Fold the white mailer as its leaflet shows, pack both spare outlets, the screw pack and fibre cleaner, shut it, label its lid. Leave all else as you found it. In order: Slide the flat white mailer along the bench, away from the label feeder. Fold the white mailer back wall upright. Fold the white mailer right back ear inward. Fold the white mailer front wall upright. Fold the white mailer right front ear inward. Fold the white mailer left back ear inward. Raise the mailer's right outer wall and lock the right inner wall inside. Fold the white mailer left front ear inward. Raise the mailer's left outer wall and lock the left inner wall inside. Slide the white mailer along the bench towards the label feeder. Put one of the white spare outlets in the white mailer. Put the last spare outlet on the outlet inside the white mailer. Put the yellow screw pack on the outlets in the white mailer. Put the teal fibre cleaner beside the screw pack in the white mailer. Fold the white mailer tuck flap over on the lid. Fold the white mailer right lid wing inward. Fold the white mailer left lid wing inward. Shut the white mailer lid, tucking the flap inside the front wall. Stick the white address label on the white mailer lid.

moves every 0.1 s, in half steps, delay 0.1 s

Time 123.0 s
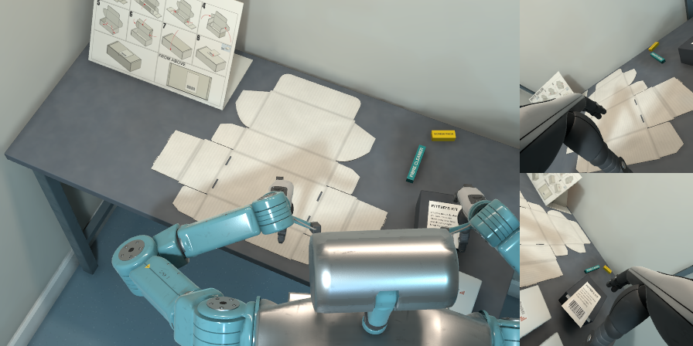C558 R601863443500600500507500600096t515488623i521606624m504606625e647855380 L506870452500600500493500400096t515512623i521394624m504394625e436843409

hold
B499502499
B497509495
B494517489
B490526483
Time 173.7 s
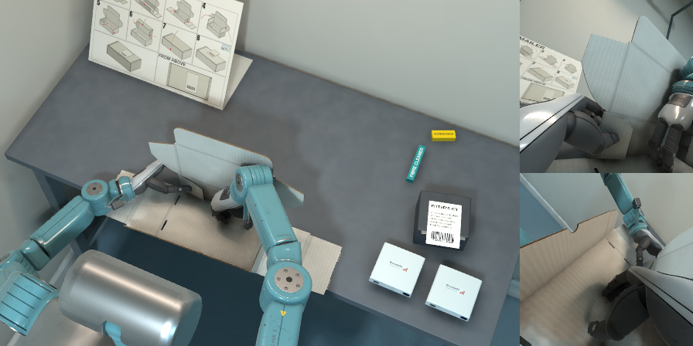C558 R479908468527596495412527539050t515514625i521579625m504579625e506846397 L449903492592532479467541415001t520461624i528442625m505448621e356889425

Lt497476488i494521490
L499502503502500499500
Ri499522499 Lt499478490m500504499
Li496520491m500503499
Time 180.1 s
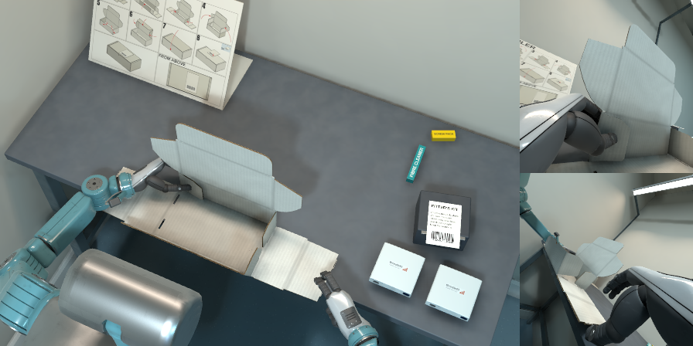C558 R529904415471571564471430565064t515507624i521586625m504586625e548875300 L449903492591530473461545419002t516460623i521441625m505447622e360890426

R508600465511494506500
R502580486509496505500
R498540496
R498510501
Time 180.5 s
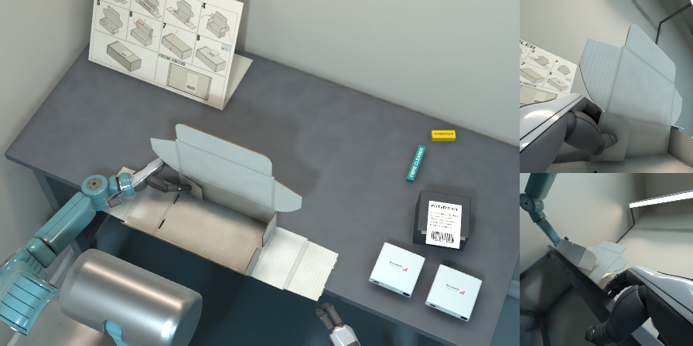C558 R531921406466564569471423557064t515507624i521586625m504586625e535888297 L449903492591530473461545419002t517460623i521441625m505447622e360890426

hold
Lt493480491i499522490m499504497
hold
R500500500
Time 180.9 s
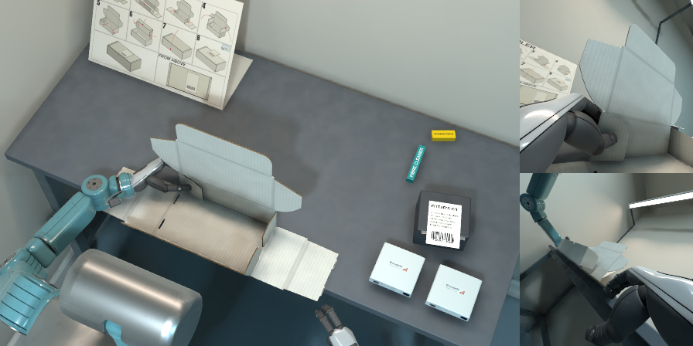C558 R531923406466564569471423557064t515507624i521586625m504586625e534889298 L449903492591530473461545419002t516460623i521441625m505447622e360890426

R499498498 Li501524488m501505497
hold
hold
Li499522490
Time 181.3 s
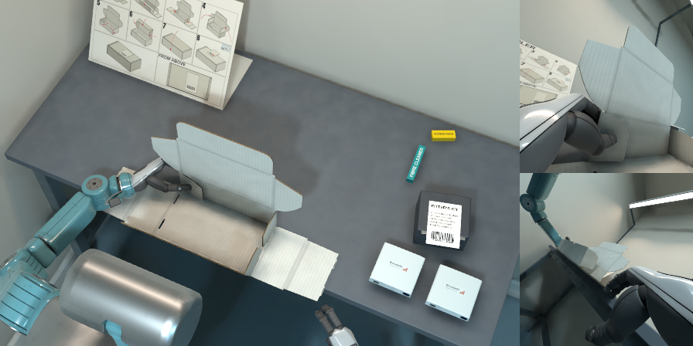C558 R531922406466564569471423557064t515507624i521586625m504586625e534888298 L449903492591530473461545419002t516460623i520441625m504446622e360890426

hold
hold
Re484512503 Li503524488
Re471522504
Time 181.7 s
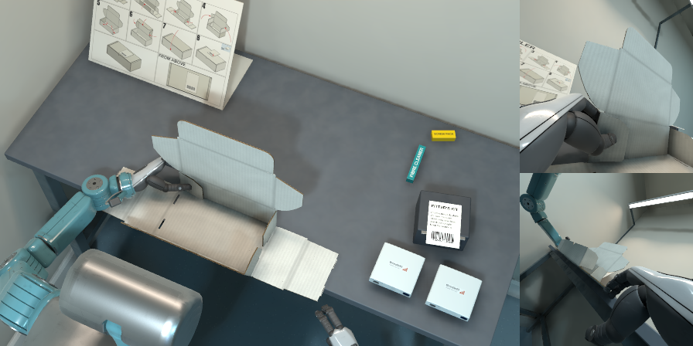C558 R531922406466564569471423557064t515507624i521586625m504586625e534888297 L449902492591530473461545419001t515460623i516441625m505446622e360890426

Re466526507
Li501523489
hold
hold
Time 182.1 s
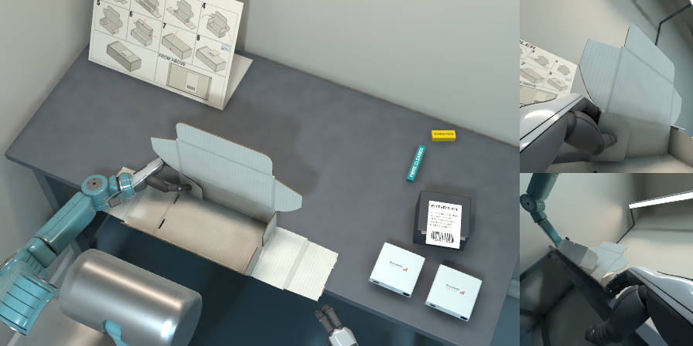C558 R530922406466564569471423557064t515507624i521586625m504586625e529893299 L449903492591530473461545419001t516460623i519441625m505446621e360890426

R490502522
R482504541
R478504552500498500500
R480500549500496500500
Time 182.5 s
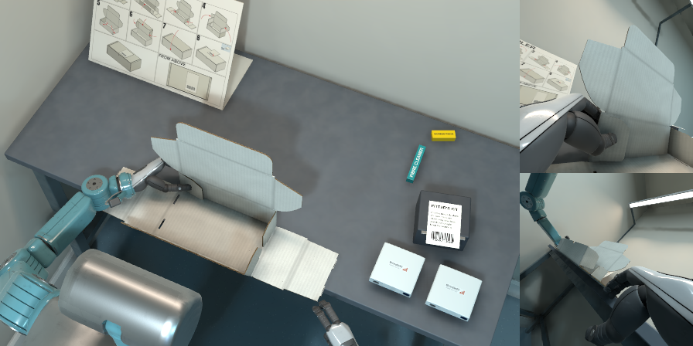C558 R529923410466564569471423557064t515507624i521586625m504586625e529894302 L449903492591530473461545419001t516460623i519441625m505446621e360890426

R493474543503488501500
R507444539503480503500m501507501
R507428539506472504500i500504500m502509501
R493426538506466504500m502510501
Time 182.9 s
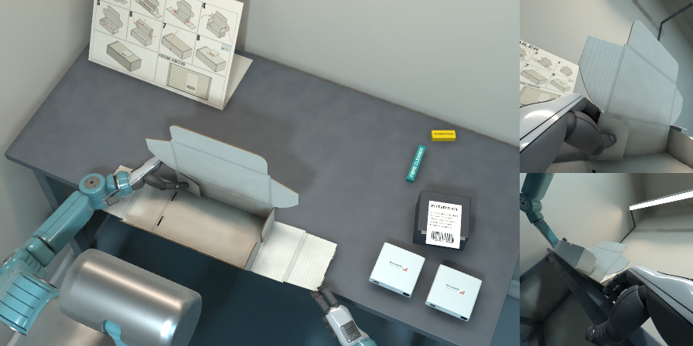C558 R529917418460562568469422554059t515507624i521583626m503580624e532894310 L447903493592531474462545419001t515460623i519441625m505446621e359890426

R477426537499470503500i499503500m502508501
R464430532492480501500
R457442522486496502500e528476505
R456454515482512504500i501500500m500499500e526476479
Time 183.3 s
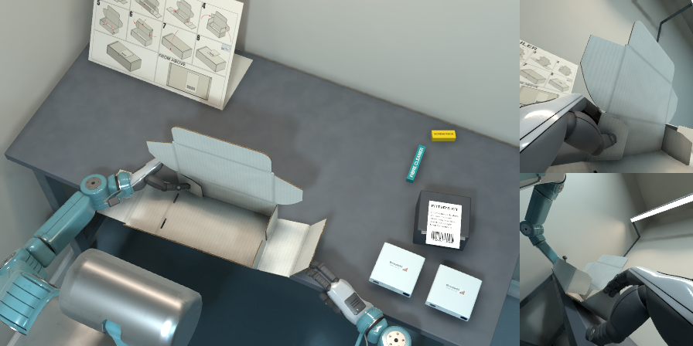C558 R524901425446560559461420546066t515508624i521587626m505590625e539890322 L448903492592530474462545419001t515460623i519441625m505446621e360890426

R460466509482524504500t500503500i501499500m499500500
R467476504483530506500t500507500i500497500m499498500
R472484502484532507500t501510500i500495500m499497500
R478490501484532507500t500495500i500504500m500498500
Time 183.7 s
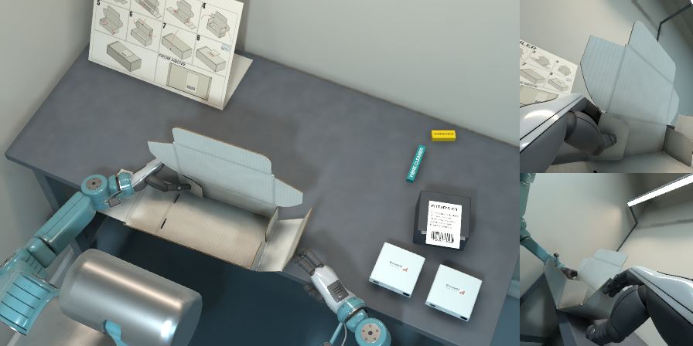C558 R516894428453567558472426561062t515510624i521584626m504590626e545885316 L449903492592530473462545419001t515460623i519441625m505446621e360890426

R481492502486528508500i500507500e546442490
R479490503490520511500i500509500e529462500
R476488505492514512500i501507499e499500503
R469486510490516516500i501505499e464548508
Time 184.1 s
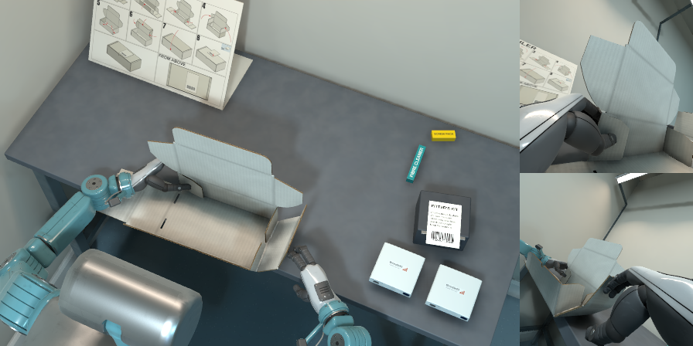C558 R512892428460570559489432573066t515506624i521587626m504588626e552875313 L449903492592530473462545419001t515460623i519441625m505446621e360890426

R459484516485518520500
R444488521482522524500t500494500i501511499m500506500
R429492523480524520500t500493501i502513500m500505500
R426498521484526514500t500496500i502512499
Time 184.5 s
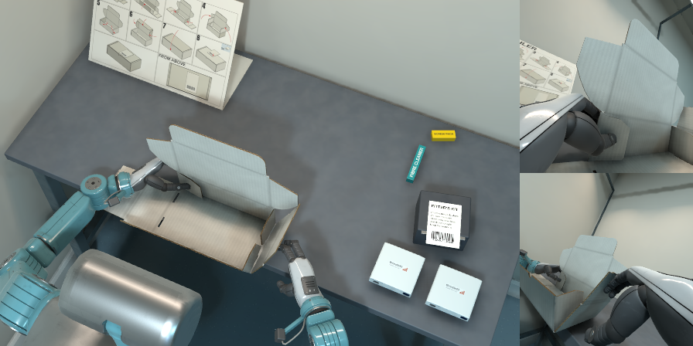C558 R503889430458570558507439579070t515504624i520589625m504589626e540889316 L448902492592530474462545419001t515460623i519441625m505446621e360890426

R430504521491528504500t500494500i504514498m500507500
R438514519499528492500t500493499i504515497m500509499
R447518520503528483500t500495500i505509499m500501500e381538515 Lt502476489i501519492m499503500
R455518521503524477500t500503500i505496501m500498500e412520514
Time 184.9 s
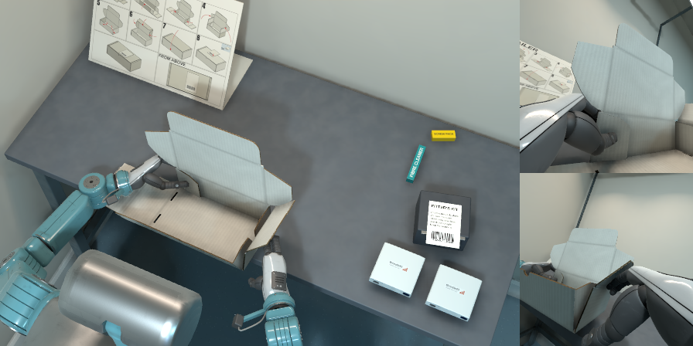C558 R491890434468572562527444578090t515496625i517603624m504598626e513905323 L447901493592529473462545419001t517459622i519441625m505446622e359890426

R461516525499516474500t501514502i505486503m500493500e449508523
R471514522497504479500t501522502i505480504m500492500e487502526
R478514519496494486500t501529500i505475504m501490500e519498522
R485512516496490491500t501527497i505475502m501491499e531496519
